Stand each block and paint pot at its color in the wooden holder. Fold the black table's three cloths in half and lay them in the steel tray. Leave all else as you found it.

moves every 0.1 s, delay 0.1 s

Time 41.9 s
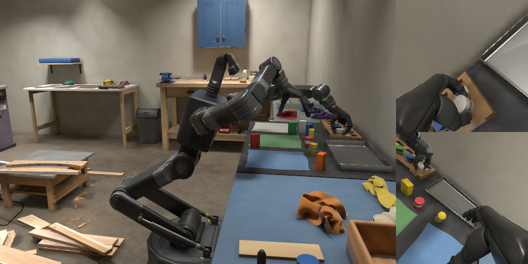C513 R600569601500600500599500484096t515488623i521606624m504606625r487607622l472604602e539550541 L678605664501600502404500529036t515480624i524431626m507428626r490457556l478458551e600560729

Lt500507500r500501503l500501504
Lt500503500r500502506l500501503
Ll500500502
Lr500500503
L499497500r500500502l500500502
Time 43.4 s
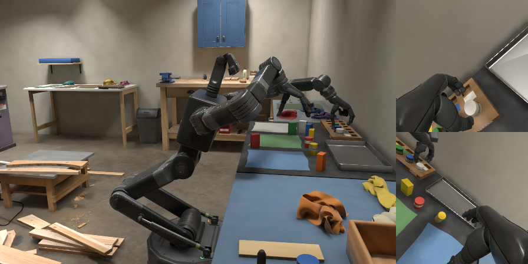C513 R600569601500600500599500484096t515488623i521606624m504606625r487607622l472604602e539550541 L678593664501600502404500529054t515488624i524419626m507419626r490459566l479461560e599556726

L492496498m500499500
L485494494500501500500t500501500i499498500m500498500
L473490488499502501500
L465489484498503501500
L459490479498504501500t500501500i500499500
L456494477499504501500m500499500e496489504
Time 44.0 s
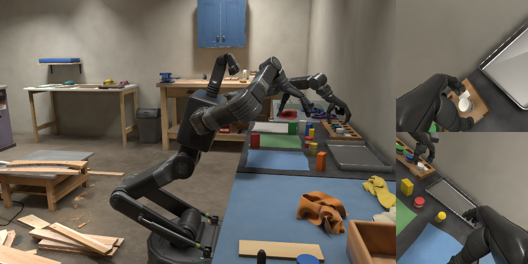C513 R600569601500600500599500484096t515488623i521606624m504606625r487607622l472604602e539550541 L670590659501600501405500531057t515489624i523417626m507417626r490459566l479461560e599554729

L455498476500503501500
L455500476500503500500t500501500
L455501475500503500500
L455501475500503500500t500501500i500499500m500499500
L455501475500503501500
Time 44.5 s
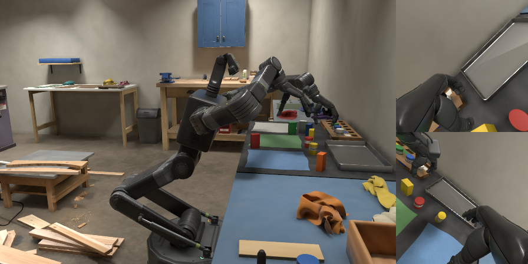C513 R600569601500600500599500484096t515488623i521606624m504606625r487607622l472604602e539550541 L650589648501600500407501536058t515490624i523417626m507416626r490459566l479461560e597549730

L456504476500503501500e499494488
L463515480500503501500e501500489
L472527486e503506491
L485537493e506515495
L494536497e506517499
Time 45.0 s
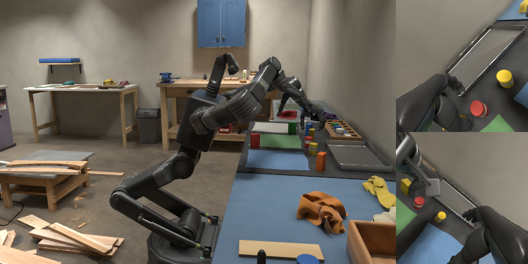C513 R600569601500600500599500484096t515488623i521606624m504606625r487607622l472604602e539550541 L632595637500600501408500540060t515490624i523416626m507416626r490459566l479461560e597548726

L498529501e505515500
L499518501e503509499
L499508501
hold
hold
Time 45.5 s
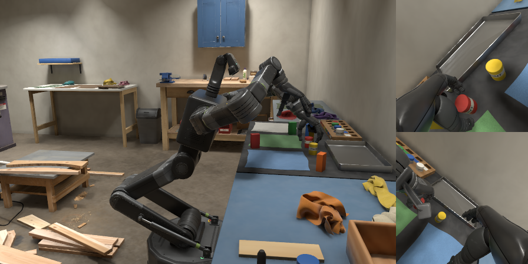C513 R600569601500600500599500484096t515488623i521606624m504606625r487607622l472604602e539550541 L630607636500600501408499540060t515490624i523416626m507416626r490459566l479461560e599553725

hold
Lt500495500i500504500m500505500
hold
Lt500495500i500505500m500505500
Lt500496500i500505500m500506500
Lt500496500i500505500m500506500
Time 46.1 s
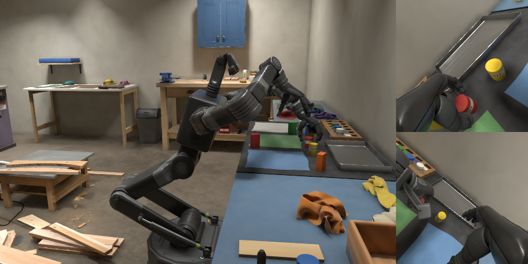C513 R600569601500600500599500484096t515488623i521606624m504606625r487607622l472604602e539550541 L630607636500600501408499540051t515486624i523420626m507421626r490459566l479461560e599553725

Lt500496500i500505500m500506500
Lt500496500i500506500m500506500
Lt500496500i500506500m500506500
Lt500496500i500506500m500506500
Lt500495500i500506500m500506500
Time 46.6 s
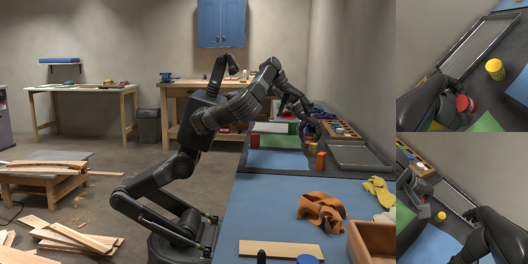C513 R600569601500600500599500484096t515488623i521606624m504606625r487607622l472604602e539550541 L630607636500600501408499540034t515479625i523430626m507431626r490459566l479461560e599553725

Lt500500499i500506500m500501500
Lt500496499i500502499m500503498
Lt501486497i499505498m499507497r500500498l500499498
Lt502478495i499508497m499510496r500500497l500500497
Lt501483496i499506498m500507497l501500497
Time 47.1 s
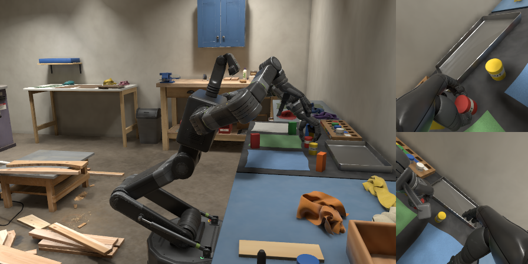C513 R600569601500600500599500484096t515488623i521606624m504606625r487607622l472604602e539550541 L630607636500600501408499540030t515478624i523433625m506434625r490459565l479461559e599553725

Lt501484497r500500497l501500497
Lt501485497i499507499m500508498r500500497
Ll500500498
Li499508498m499508497r500500497l500500498
hold
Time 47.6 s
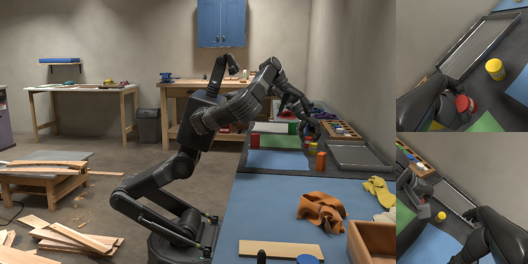C513 R600569601500600500599500484096t515488623i521606624m504606625r487607622l472604602e539550541 L630607636500600501408499540029t515477624i524433626m507433626r490460560l479461555e599553725

Lr500499497l500499498
L499497501
L499491501
L499482501i499507498r499499499l500499499
L499470501
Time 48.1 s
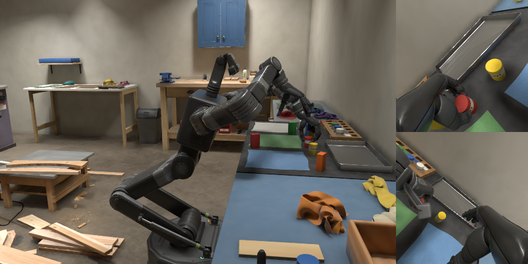C513 R600569601500600500599500484096t515488623i521606624m504606625r487607622l472604602e539550541 L630606636500600501409499540029t515478624i523434625m506434625r491459557l479460552e598552725

L500460502
L502453505r500499499l500499499e493479502
L506454512500499500500t500483496
L513466524500498500500t501481495i499509498m500509497
L519481536500496500500t501479495m500510497
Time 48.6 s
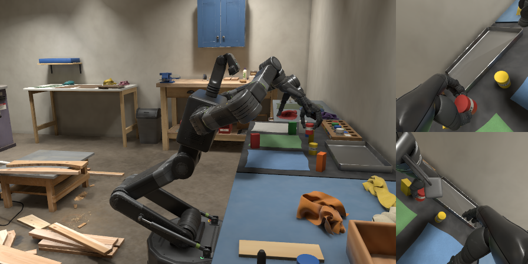C513 R600569601500600500599500484096t515488623i521606624m504606625r487607622l472604602e539550541 L632587639500600501408500540029t515477624i523434625m506434625r490457556l478458551e595544728

L525492544500495500500t501478494i499510497
L526497545500495500500m500511496e496505531
L526499545500495500500e495506531
L524500544500495500500e495506528
L525500545500495499500e495508527
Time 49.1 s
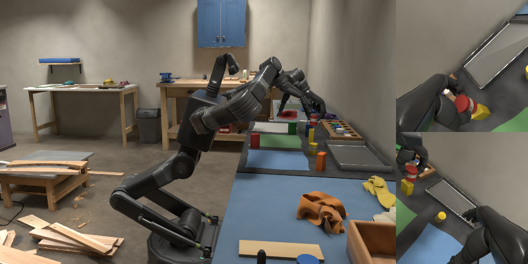C513 R600569601500600500599500484096t515488623i521606624m504606625r487607622l472604602e539550541 L642584656500600500406499534028t514477624i524434625m507433626r490457556l478458551e594546739

L525500545500495499500
L525500545500495500500
L525499544500495500500
L525499544500495500500
L525499545500495499500e494506518
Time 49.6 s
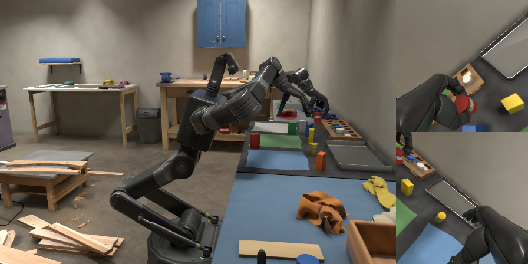C513 R600569601500600500599500484096t515488623i521606624m504606625r487607622l472604602e539550541 L655585679500600500403500525028t514477624i524434625m507433626r490457556l478458551e591551753

L525500545500495500500t503479494e495505514
L526499545500495500500e495506513
L525499543500495500500e497505509
L525500543501495499500
L525499544501495499500
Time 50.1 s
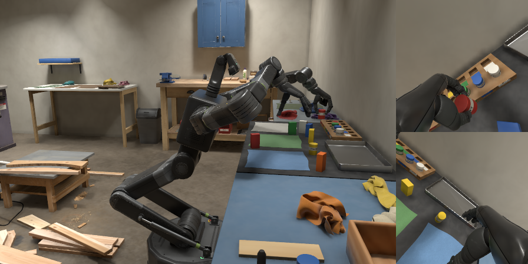C513 R600569601500600500599500484096t515488623i521606624m504606625r487607622l472604602e539550541 L666585698500600500402500518028t515477624i524433625m507433626r490457556l478458551e588553759

L525500544500495499500
L525499544500495500500
L525499544500495500500
L525499544500495500500
L525499544500495499500e505503493
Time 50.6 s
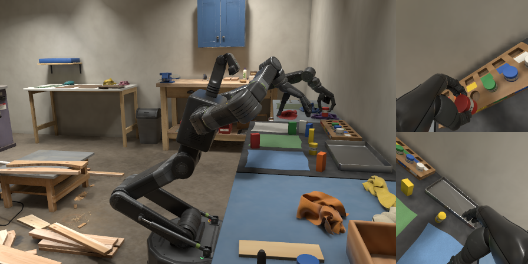C513 R600569601500600500599500484096t515488623i521606624m504606625r487607622l472604602e539550541 L678586719499600500401499510028t515477624i524433625m507433626r490457556l478458551e588556761

L525500543500495499500e508502488
L524500543501495499500e509501484
L524502543501494499500e514502477
L523506540501495499500
L516517528500496499500
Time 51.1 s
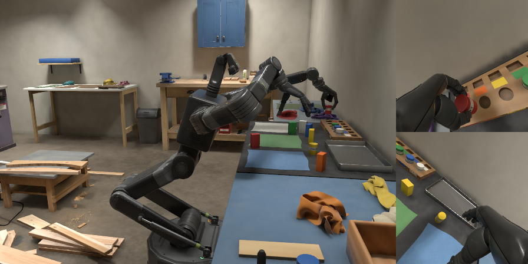C513 R600569601500600500599500484096t515488623i521606624m504606625r487607622l472604602e539550541 L691586740500600500400500502028t515477624i524433625m507433626r490457556l478458551e592557755

L509526514
L502525504
L500517501
L498507500
L498502499500500500500
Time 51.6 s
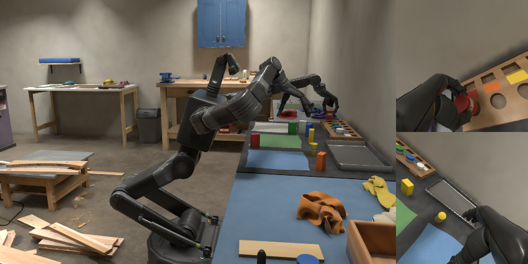C513 R600569601500600500599500484096t515488623i521606624m504606625r487607622l472604602e539550541 L696596748500600500400500498028t515477624i524433625m507433626r490457556l478458551e594563753

hold
hold
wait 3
L498498499
L498498498
hold
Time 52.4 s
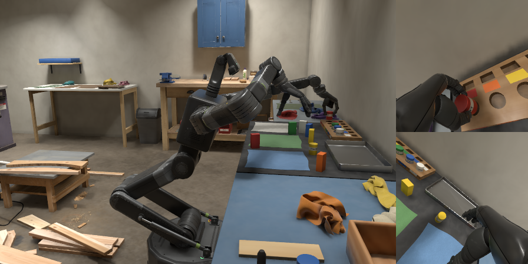C513 R600569601500600500599500484096t515488623i521606624m504606625r487607622l472604602e539550541 L695597747500600500400500498028t515477624i524433625m507433626r490457556l478458551e594563753

L498498499
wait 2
L498499500
L498501501501500500500
L498503502
L498503502501500500500
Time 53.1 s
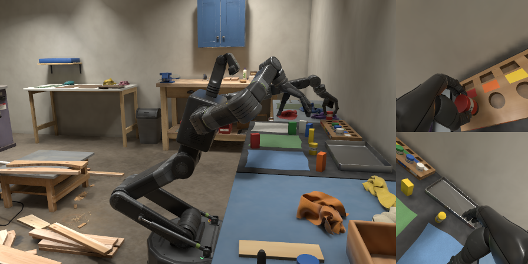C513 R600569601500600500599500484096t515488623i521606624m504606625r487607622l472604602e539550541 L695598747500600501400500498028t515477624i524433625m507433626r490457556l478458551e594563753

L498503501
L498503500
L498503500
L498503500
L499504499
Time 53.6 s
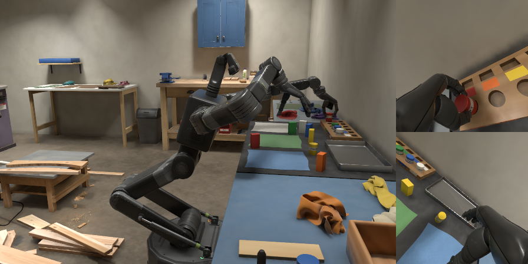C513 R600569601500600500599500484096t515488623i521606624m504606625r487607622l472604602e539550541 L695599748500600501400500498028t515477624i524433625m507433626r490457556l478458551e594564754

L499504499
L499504499
L498503500
L498503500
L498503500
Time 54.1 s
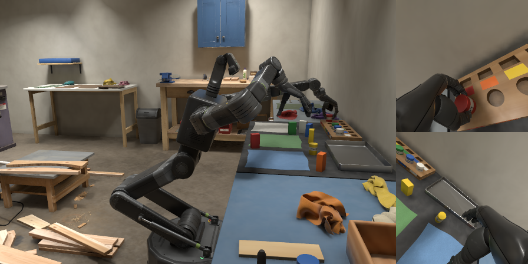C513 R600569601500600500599500484096t515488623i521606624m504606625r487607622l472604602e539550541 L695602748500600501400500498028t515477624i524433625m507433626r490457556l478458551e594565755

L498504499
L498504499
L499504499
L499504500
L498503500
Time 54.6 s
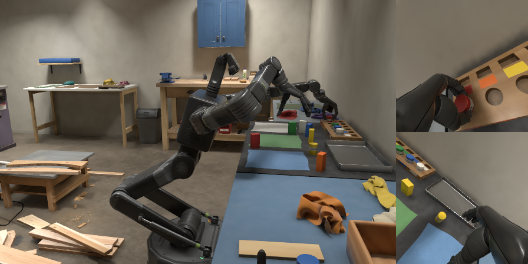C513 R600569601500600500599500484096t515488623i521606624m504606625r487607622l472604602e539550541 L695604748500600501400500498028t515477624i524433625m507433626r490457556l478458551e593566755

hold
L499499500
hold
hold
hold
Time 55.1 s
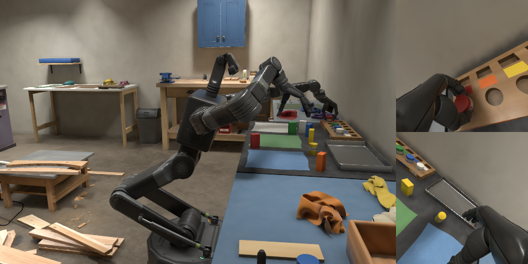C513 R600569601500600500599500484096t515488623i521606624m504606625r487607622l472604602e539550541 L695604748500600501400500498028t516477624i524433625m507433625r490457556l478458551e594566755

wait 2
Lt500482496i498509498m500509497
Lt500492499i499504499m500504499
Lt500501500i500499500m500499500
hold
Lt500501500i500498500m500498500
Lt500502500i500498500m500498500
L498499500t500504500i500495500m500495500
Lt500509500i500489500m500489500r500503503l500501501
Li500490500m500489500r500502506l501502505
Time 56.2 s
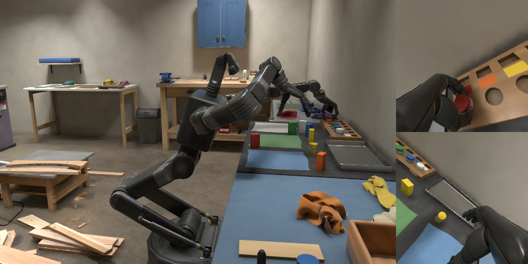C513 R600569601500600500599500484096t515488623i521606624m504606625r487607622l472604602e539550541 L695605748500600501400500498039t515482624i524428625m507428626r490458556l478458551e594566755

Lt500504500i500493500r500501505l500502504
Lr500500503l501501506
Lr500500502
Lr500500502l501501503
L499496499r500500502l500500502
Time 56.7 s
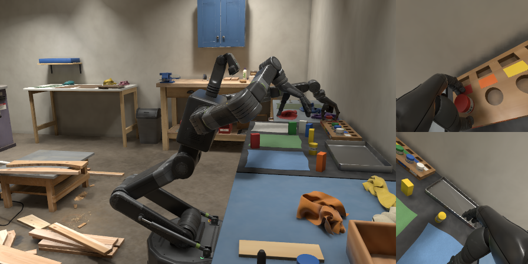C513 R600569601500600500599500484096t515488623i521606624m504606625r487607622l472604602e539550541 L695605748500600501400500498054t515488624i524419625m507418626r490460563l479461558e593566755

L498493499r500500502l500500501
L498485499r500500502
L498477500r500500502
L499472500
L499472499
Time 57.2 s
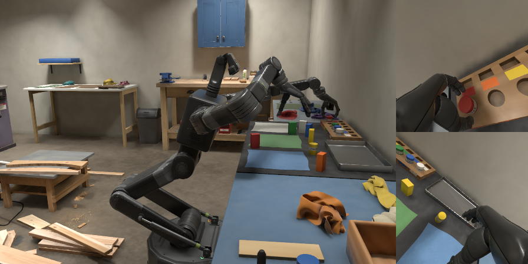C513 R600569601500600500599500484096t515488623i521606624m504606625r487607622l472604602e539550541 L695597748500600501400500498054t515488624i524419625m507418626r490460566l479461559e594563753

L498481499
L498489499
hold
hold
hold
L492497497t500501500
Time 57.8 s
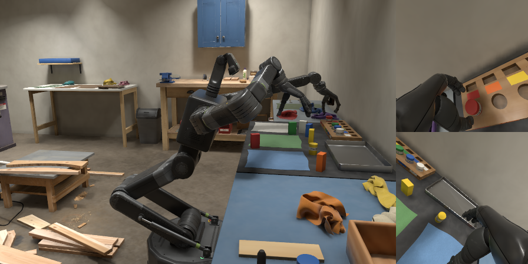C513 R600569601500600500599500484096t515488623i521606624m504606625r487607622l472604602e539550541 L695593748500600501400500498054t515488624i524419625m507418626r490460566l479461559e595561751

L483494494500501500500t500502500i500498500m500499499
L471491489499503500500
L461490485499504500500m500498500
L454493481499505500500e474497540
L451496479499505500500t500501500i500499500
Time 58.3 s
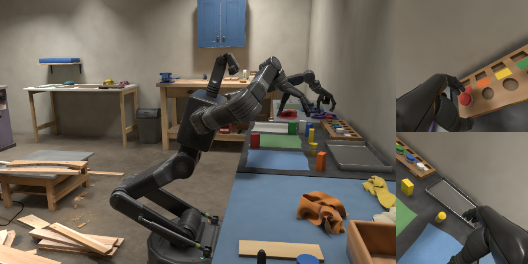C513 R600569601500600500599500484096t515488623i521606624m504606625r487607622l472604602e539550541 L682590742501600501400501503058t515489624i524417625m507417625r490460566l479461559e585561767

L450499477499506501500
L451500477500506501500t500501500i500499500
L452500477500506501500
L452502478500506501500
L458513481499505501500
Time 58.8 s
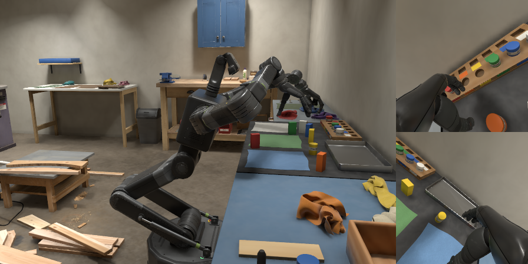C513 R600569601500600500599500484096t515488623i521606624m504606625r487607622l472604602e539550541 L660590732501600501401501512059t515490624i524416625m507416625r490460566l479461559e574562780

L468525485499504501500
L482536491e492512509
L492536496e495510506
L498529499e498508503
L499518500e500506501
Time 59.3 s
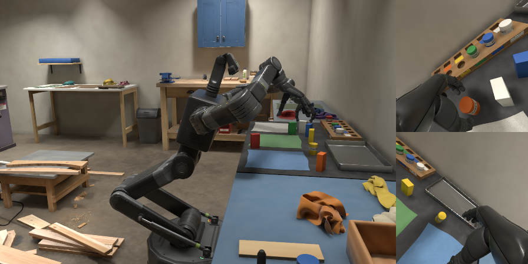C513 R600569601500600500599500484096t515488623i521606624m504606625r487607622l472604602e539550541 L651604727500600500401500515059t515490624i524416625m507416625r490460566l479461559e570566784

L499508500e500501500
hold
hold
hold
hold
hold
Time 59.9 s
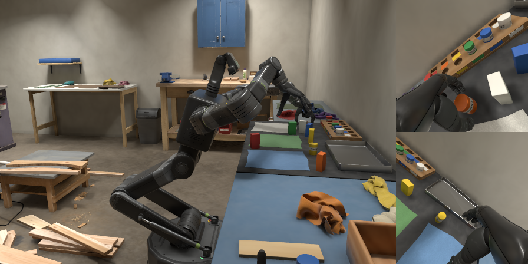C513 R600569601500600500599500484096t515488623i521606624m504606625r487607622l472604602e539550541 L651607728500600500401500515059t515490624i524416625m507416625r490460566l479461559e569567785

L500498500
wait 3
Lt500497500i500503500m500503500
Lt500494500i500505500m500505500
Li500505500m500505500
Lt500495500i500505500m500505500
Lt500496500i500505500m500505500
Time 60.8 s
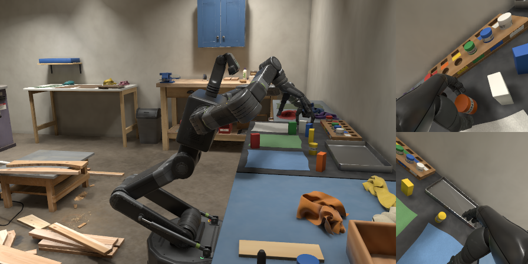C513 R600569601500600500599500484096t515488623i521606624m504606625r487607622l472604602e539550541 L652607728500600500401500515050t515486624i524420625m507421625r490460566l479461559e569567785

Lt500496500i500505500m500505500
Lt500496500i500505500m500505500
Lt500496500i500505500m500505500
Lt500496500i500505500m500505500
Lt500496500i500505500m500505500
